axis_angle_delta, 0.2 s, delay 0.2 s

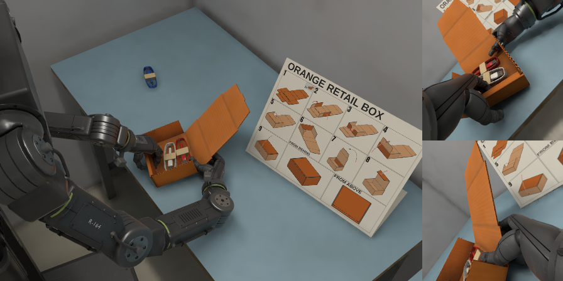R 472 34 849, -33 94 -12, 94 31 -14, 27, tips 11 17 105, 18 57 105, 3 56 105, -11 57 102, -23 58 92. L 337 87 818, -1 0 -100, -100 -6 1, 28, tips 13 -19 104, 17 -59 106, 3 -62 106, -10 -61 102, -23 -62 92. Base. Camera 161 -747 1878, 27 60 -75, 91 -41 0

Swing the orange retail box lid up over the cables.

right position: -0.1 0.1 -0.3; rotation: 0.01 0.20 -0.98 0.3; gripper: 2.7; thumb: -0.2 -0.2 -0.1; index: 0.0 -0.1 0.1; middle: 0.0 0.1 0.0; little: 0.0 0.0 0.0
left position: 0.1 0.0 2.0; rotation: 0.11 0.23 -0.97 0.5; gripper: 7.2; thumb: 0.0 1.3 0.0; index: 0.0 -4.2 -0.9; middle: 0.0 -2.6 -0.1; ring: -0.1 -1.0 0.0; little: 0.0 -1.3 0.0
base: 0.0 0.0 0.0
